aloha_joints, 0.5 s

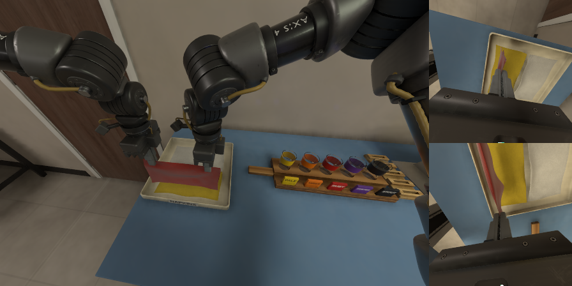R joints 129 -2 -107 109 -59 30 -57, 403 20 994, 0 0 -100, 99 -14 0, 2. L joints 128 30 -111 125 -70 26 86, 428 197 994, 0 0 -100, 99 -14 0, 2. Torso joints 643. Base. Head 0 43. Camera 133 0 1345, 73 0 -68, 0 -100 0
[2.231, 0.515, -1.938, 2.185, -1.222, 0.454, 1.503, 0.02, 2.247, -0.042, -1.867, 1.911, -1.022, 0.527, -1.000, 0.02, 0.643, 0.000, 0.000, 0.000, 0.001, 0.750]

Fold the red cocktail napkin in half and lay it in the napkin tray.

[2.233, 0.519, -1.937, 2.188, -1.224, 0.456, 1.510, 0.00, 2.248, -0.043, -1.867, 1.907, -1.023, 0.530, -1.001, 0.00, 0.643, 0.000, 0.000, -0.009, -0.002, 0.750]
